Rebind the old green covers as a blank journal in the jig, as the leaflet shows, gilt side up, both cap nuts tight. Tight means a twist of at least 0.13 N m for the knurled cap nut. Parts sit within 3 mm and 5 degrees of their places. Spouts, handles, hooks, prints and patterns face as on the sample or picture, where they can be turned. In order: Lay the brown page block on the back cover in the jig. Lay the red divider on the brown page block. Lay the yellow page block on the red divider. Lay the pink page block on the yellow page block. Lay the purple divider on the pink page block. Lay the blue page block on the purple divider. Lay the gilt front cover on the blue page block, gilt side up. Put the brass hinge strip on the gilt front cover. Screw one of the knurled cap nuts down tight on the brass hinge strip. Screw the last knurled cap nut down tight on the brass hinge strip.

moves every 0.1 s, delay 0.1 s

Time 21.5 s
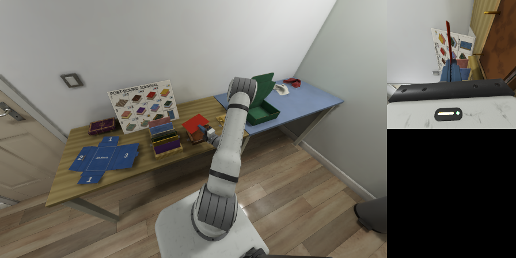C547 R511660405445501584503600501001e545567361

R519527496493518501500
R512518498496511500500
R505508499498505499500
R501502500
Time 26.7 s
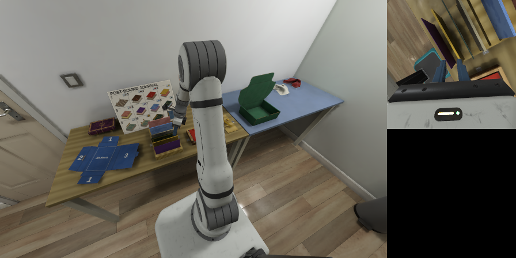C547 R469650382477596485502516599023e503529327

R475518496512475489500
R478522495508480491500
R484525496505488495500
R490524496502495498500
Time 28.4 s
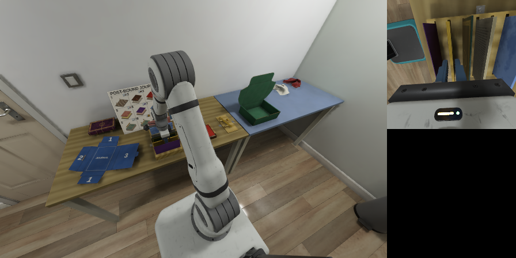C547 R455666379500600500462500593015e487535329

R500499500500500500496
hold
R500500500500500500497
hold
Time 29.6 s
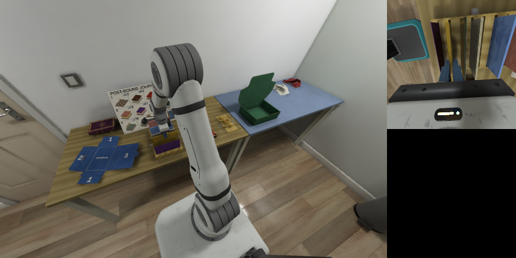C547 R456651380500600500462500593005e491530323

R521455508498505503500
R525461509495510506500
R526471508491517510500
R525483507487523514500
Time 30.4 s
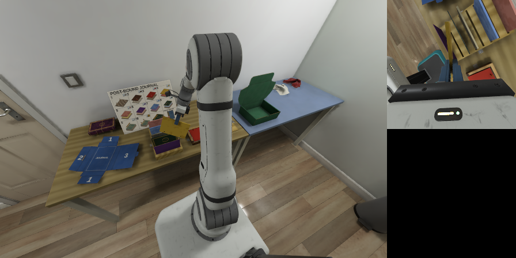C547 R476631385457588479512528595005e512526322

R518508504481526523500
R517509504482526523500
R517509505483526523500
R517510505483527524500
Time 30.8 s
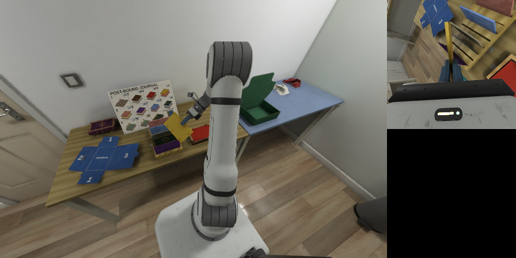C547 R484635387423562482530559575005e523532333

R517511506484527524500
R518512507485527524500
R518513507486528523500
R520514508486529523500
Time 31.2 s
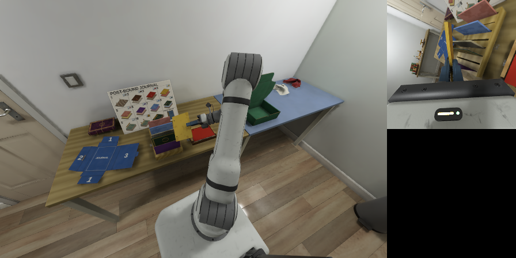C547 R491640390404529508529584545005e536541343

R522516508487530522500
R524519508488531521500
R525521508488532520500
R528525508489533517500
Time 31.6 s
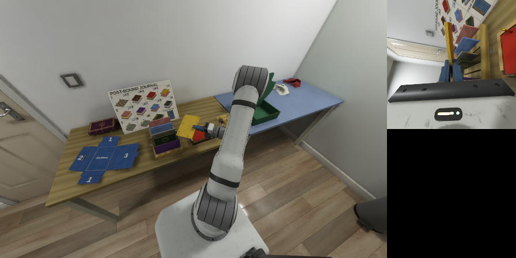C547 R501648394412504548514598517005e548554351

R531530508490535514500
R532533506492535510500
R532534504493533506500
R527530502494527503500
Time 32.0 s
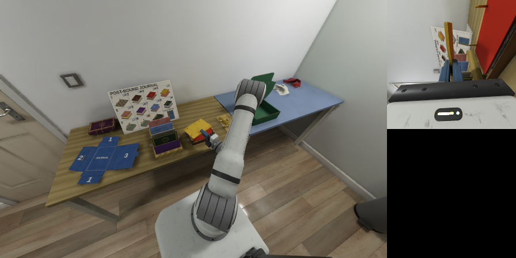C547 R513659396441500581503600502005e552566357

R519522501496519501500
R510513501498510499500
hold
R500500500500501500500
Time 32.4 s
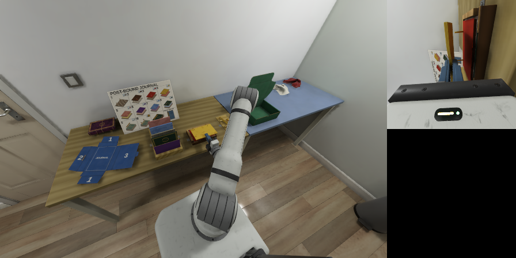C547 R521668396463504593502600496005e551576363

R500499500
hold
R499500502
R498500505
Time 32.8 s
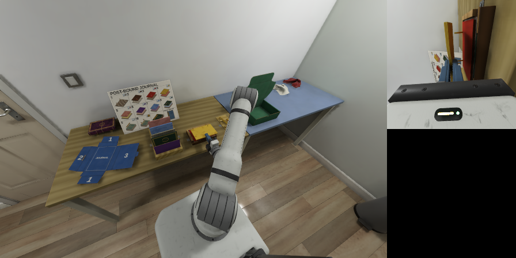C547 R520668397463504593501600496005e551576363

R496500510
R495500514
R494500514
R495501512
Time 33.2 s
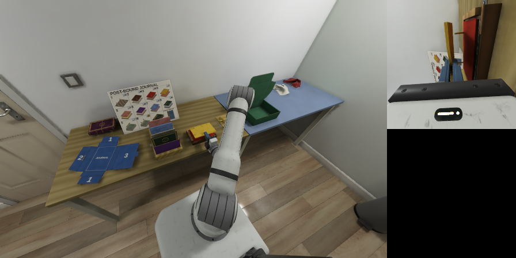C547 R519668402463504593501600497005e547575365

R497501508
R498502504
R499503501
R500504501498500499500
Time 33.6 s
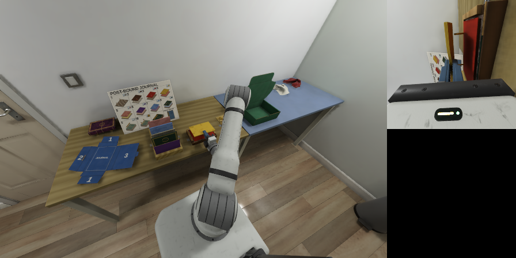C547 R518669404463504593501600496005e545576366

R500506501497500499500
R500507500495500498500
R500508500495500498500
R500506500495500498500
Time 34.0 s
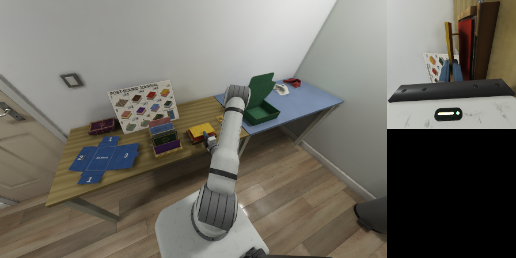C547 R518672404463510592504599490005e544574365

R500504500497500499523
hold
hold
R500500500
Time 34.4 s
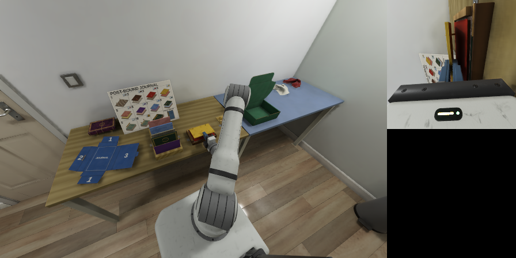C547 R518673405463513592505599488014e544574365

hold
hold
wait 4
R501500497
R502500494
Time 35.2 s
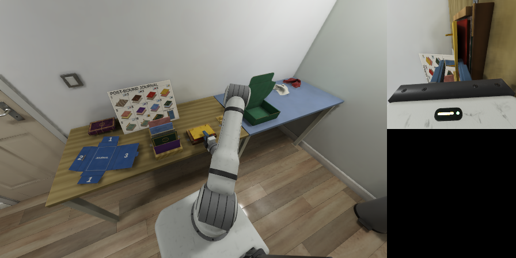C547 R518673405463513592505599488028e544574365

R504499489
R505498485500499500495
R504491484501496500500
R499482487503492501500
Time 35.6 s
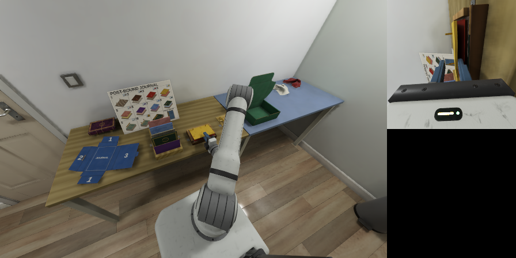C547 R519673399462513592505599488028e549573363

R489471494506484500500
R479464501509476499500
R471465507511470496500
R466470510512467493500
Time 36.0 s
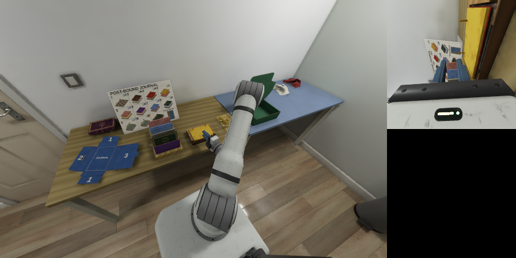C547 R513660398439505579508600499023e551563356

R464476512513466490500
R464481511513466488500
R466485511513467486500
R467488511514469484500
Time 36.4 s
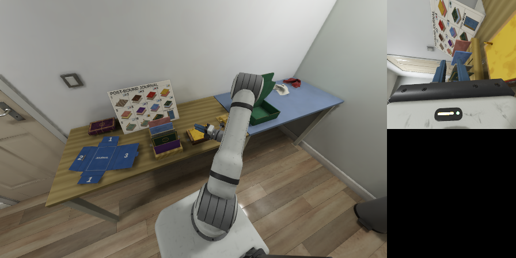C547 R498651402409506541517595524023e543557355

R468492511515470482500
R469494511515471481500
R470495512515472481500
R470496512515472480500
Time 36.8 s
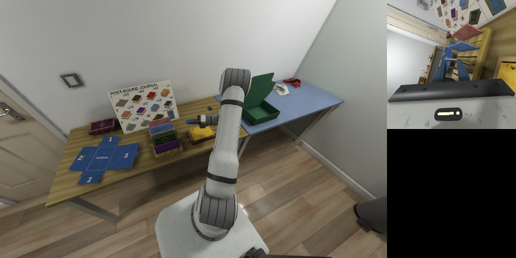C547 R486648407403524507524583550023e534554355

R470498513516473479500
R470500514517474479500
R471501515518475479500
R470502516518476478500
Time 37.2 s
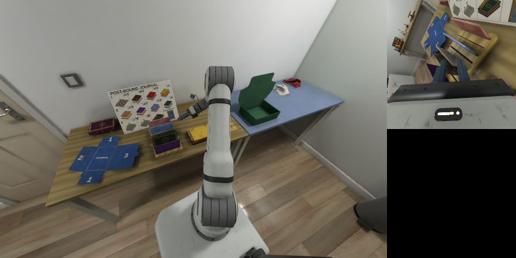C547 R472647413421557477519558580023e516553356

R469502517519476478500
R468503518520476478500
R468505518520477478500
R467507517520477478500
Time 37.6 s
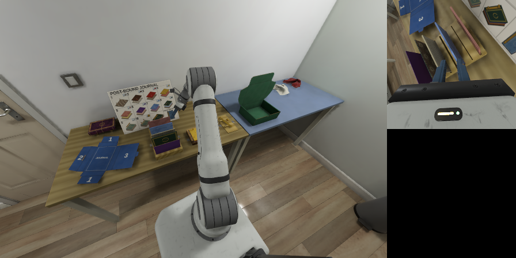C547 R458648421454585475501528596023e500554355

R465510516520477479500
R465514513519478479500
R469519508516481482500
R474523503512485487500
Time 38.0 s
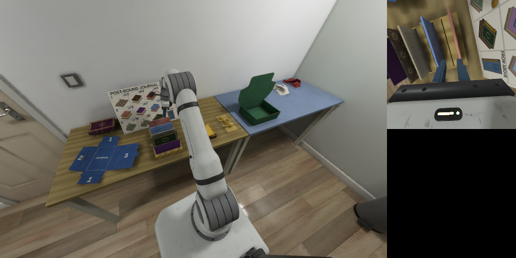C547 R444653427489599492473505596023e483560353

R483525500507491492500
R489525498503496496500
R494519498
R497512498
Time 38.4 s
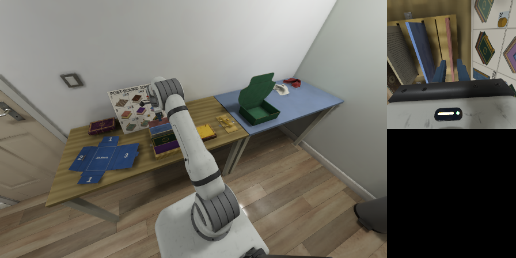C547 R437663427501600500462500593023e477565354

R499505499
hold
R500500499
hold
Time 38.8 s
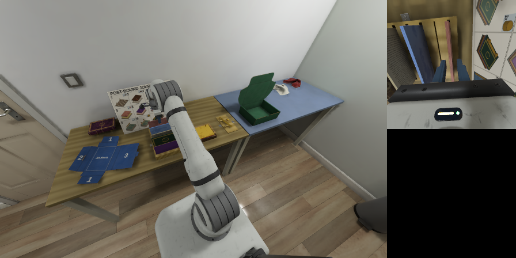C547 R436666427500600500462500593023e476565354

hold
hold
R500500500500500500494
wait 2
R500499500500500500494
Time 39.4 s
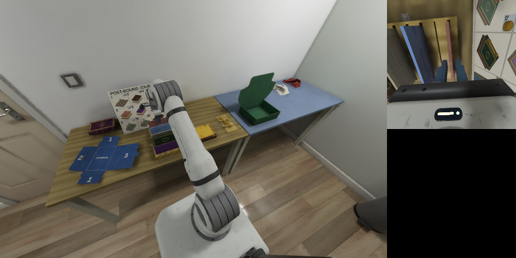C547 R436666427500600500462500593017e476565354

hold
R501500500500500500496
hold
R500500499500500500497
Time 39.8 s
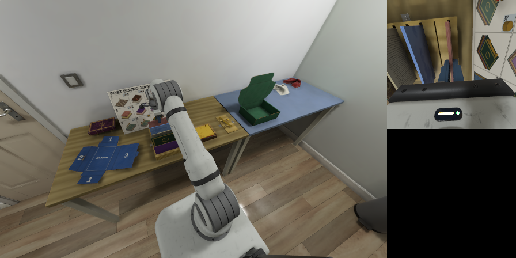C547 R436666427500600500462500593005e476565354

hold
R500500500
R500497500500500500504
R500492500
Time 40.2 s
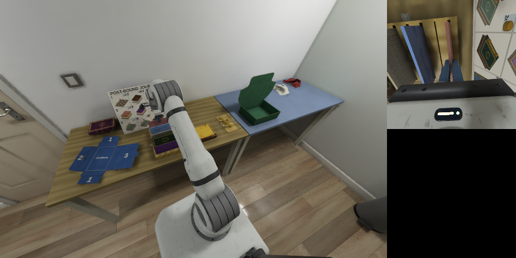C547 R436665427500600500462500593005e476565354

R500483500
R501473500
R503463501
R507457503
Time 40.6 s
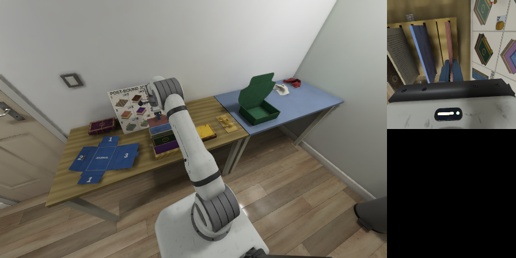C547 R437655427500600500462500593005e478561351

R512455505499501501500
R518455506498502502500
R524458506496505506500
R527464503493509512500
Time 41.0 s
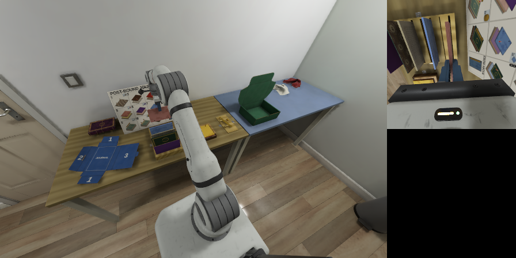C547 R444636429496600498466501594005e485554349

R529474499489514517500
R530484495484518521500
R529493491481520524500
R528499488480520525500
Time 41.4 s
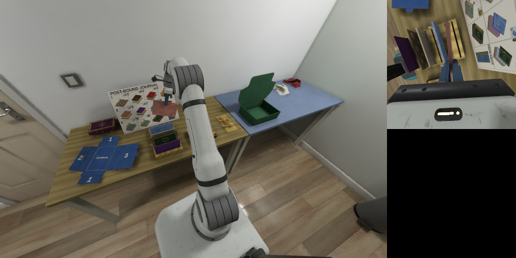C547 R454628428469594484485512598005e495550350

R527503486480520524500
R525504486480520524500
R524506486480520524500
R524508487480521524500
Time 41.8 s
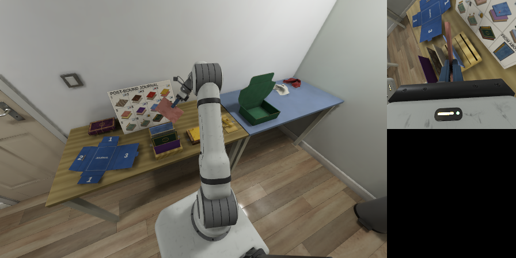C547 R467630421429565474506542590005e514550353

R524509488480522524500
R524509489480522523500
R524510489481523522500
R524512490482524522500
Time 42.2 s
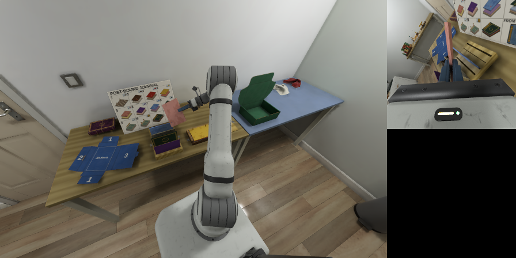C547 R477634416405530489514570570005e526553355

R524513491483524522500
R525514492483525520500
R527516491483527519500
R528518491483528518500
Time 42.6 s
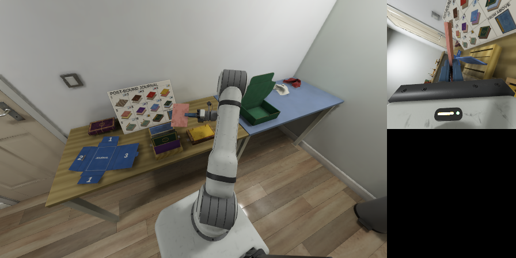C547 R488641413403501523511589544005e536558357

R530521492483529516500
R531524491484530515500
R533527490485531512500
R535531490486532509500
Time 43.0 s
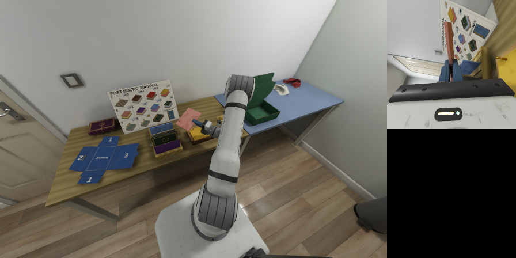C547 R502651409423492564504598518005e543564359

R534534491487531507500
R532534491489529504500
R525529493491523502500
R517521496494515500500
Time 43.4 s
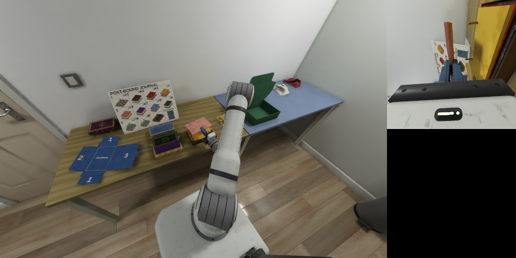C547 R515665405456501590501600500005e545572364

R509512498497508499500
hold
R500500500
hold
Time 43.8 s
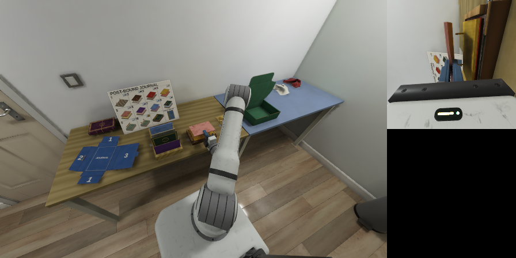C547 R517668404462504593502600497005e545574365

hold
R500501500
hold
R500502500
R500503500
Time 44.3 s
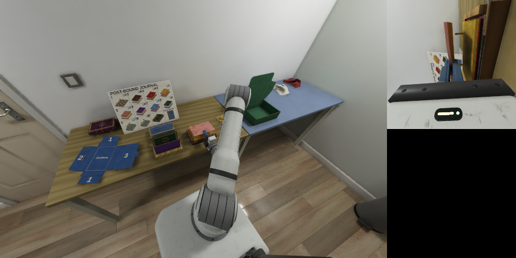C547 R517668404462504593502600497005e545575365

R500504500499500500500
R500505500498500500500
R500506500496500499500
R500508501494500498500
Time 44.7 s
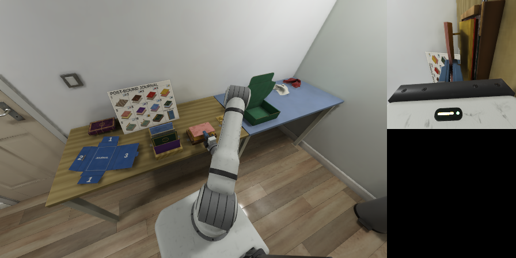C547 R517671404462507592502600493005e545575365

R500506501494500498500
R500505500496500498512
hold
hold
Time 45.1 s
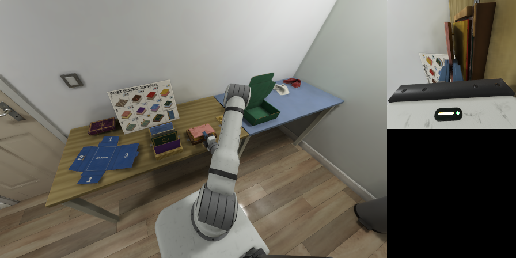C547 R518673405463513592505599488006e544574365

hold
hold
R500500500
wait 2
R501500497
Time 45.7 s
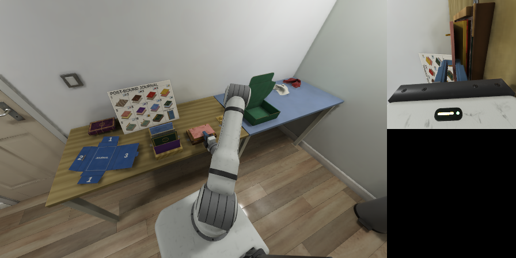C547 R517673405463513592505599488017e544574365

R502500494
R504500489
R505498485500499500506
R504491483500497500500
